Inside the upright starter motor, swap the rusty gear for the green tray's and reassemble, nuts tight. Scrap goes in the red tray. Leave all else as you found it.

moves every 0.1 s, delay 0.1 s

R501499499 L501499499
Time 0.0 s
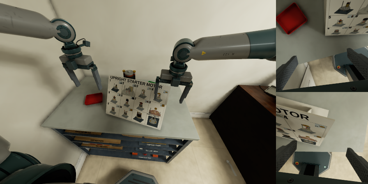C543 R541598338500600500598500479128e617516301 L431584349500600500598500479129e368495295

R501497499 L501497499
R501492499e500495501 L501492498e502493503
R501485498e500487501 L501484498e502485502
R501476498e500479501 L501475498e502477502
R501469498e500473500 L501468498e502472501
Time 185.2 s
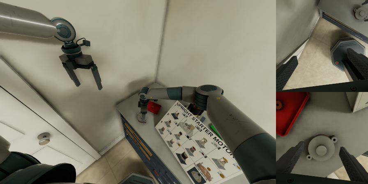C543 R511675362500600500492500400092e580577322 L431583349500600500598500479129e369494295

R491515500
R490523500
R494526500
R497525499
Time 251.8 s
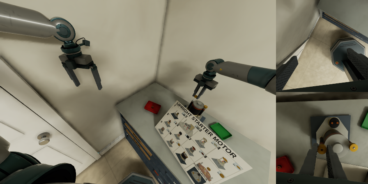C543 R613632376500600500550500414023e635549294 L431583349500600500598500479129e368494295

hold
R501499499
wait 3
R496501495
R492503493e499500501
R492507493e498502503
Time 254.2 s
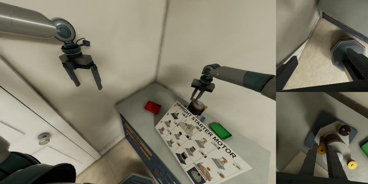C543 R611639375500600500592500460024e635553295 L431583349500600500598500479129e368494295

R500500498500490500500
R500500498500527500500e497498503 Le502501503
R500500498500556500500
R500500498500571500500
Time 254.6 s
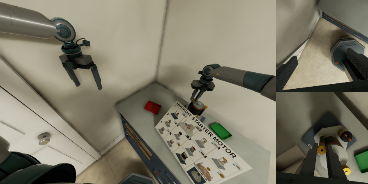C543 R611639375500600500595500469022e635554294 L431583349500600500598500479129e368494295

R500500498500576500500
R500500499500577500500
R500500499500578500500e496497504
R500500499500578500500
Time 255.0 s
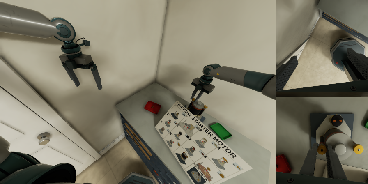C543 R611639375500600500544500410022e635552294 L431583349500600500598500479129e368494295

R500500499500578500500
R500500499500578500500
R500500499500578500500
R500500499500578500500e495497506
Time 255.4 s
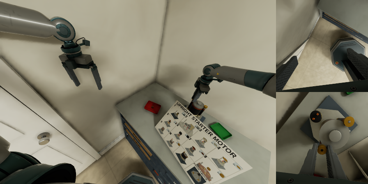C543 R611638375500600500464500407022e635551295 L431583349500600500598500479129e368494295

R500500499500578500500
R500500499500578500500
R500500499500579500500
R500500499500579500500e496496503
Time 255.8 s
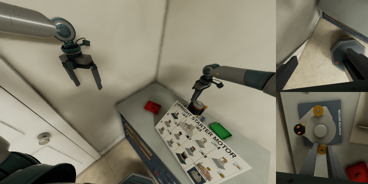C543 R611639375500600500407500464022e635549295 L431583349500600500598500479129e368494295

R500500499500579501500
R500500499500578501500
R501500499500578501500
R501500499500578500500e495494504
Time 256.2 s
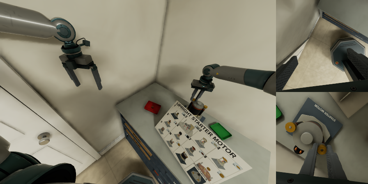C543 R611639375500600500411500546022e634548296 L431583349500600500598500479129e368494295

R501500499500578500500
R501500499500578500500
R501500499500578500500
R501500499500578500500
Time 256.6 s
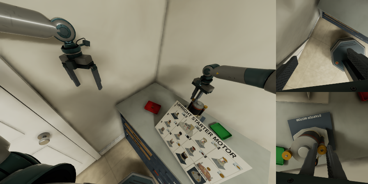C543 R611639375500600500474500596022e634546296 L431583349500600500598500479129e369494295

R501500499500578500500
R501500499500575500500e494492504
R501500499500555500500
R501500499500533500500
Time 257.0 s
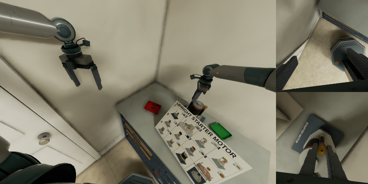C543 R611639375500600500552500585022e633544296 L431583349500600500598500479129e368494295

hold
hold
hold
hold
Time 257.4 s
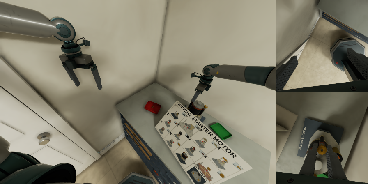C543 R611639375500600500568500573022e632542297 L431583349500600500598500479129e369494295

R501500499500476500510
R501500499500453500500
R500499499500434500500
R500498498500426500500
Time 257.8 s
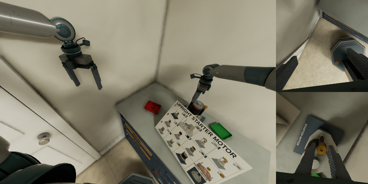C543 R611639375500600500546500589032e632543297 L431583349500600500598500479129e368494295

R500498498501423500500
R500498498501422500500
R500499499501422500500
R500499499500422500500e498507503
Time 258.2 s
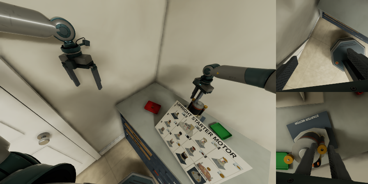C543 R611639375500600500467500594032e633546296 L431583349500600500598500479129e368494295

R500500499500422500500
R500499499500422500500
R500499499500422500500
R500498498500422500500
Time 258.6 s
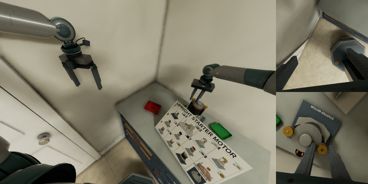C543 R611639375500600500408500539032e634548295 L431583349500600500598500479129e368494294

R500499498500422500500
R500499498500422500500e499506501
R500499499500422501500
R500499499500422500500
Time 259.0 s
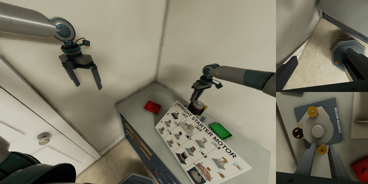C543 R611639375500600500409500458032e634550295 L431583349500600500598500479129e368494295

R500499499500422500500e498504502
R500499498500422500500
R500499498500422500500
R500499498500422500500
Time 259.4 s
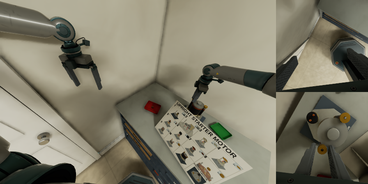C543 R611639375500600500470500405032e635550295 L431583349500600500598500479129e368494294

R500499499500422501500
R500499499500422501500e498505502
R501499499500422500500
R501499499500422500500
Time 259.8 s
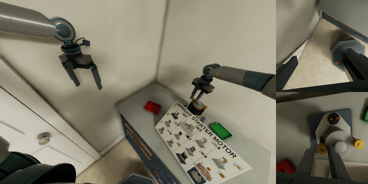C543 R611639375500600500550500413032e635552295 L431583349500600500598500479129e368494295

R500498499500422500500
R500498499500425500500
R500499498500445500500
R500499498500471500468e498500501
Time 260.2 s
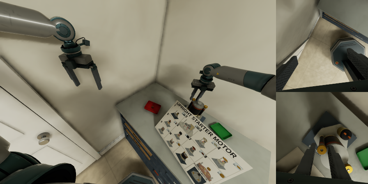C543 R611638375500600500597500477032e635553294 L431583349500600500598500479129e368494294

R500499498500509500500
R501499499500541500500
R500499499500563500500
R500499499500573500500e496497504
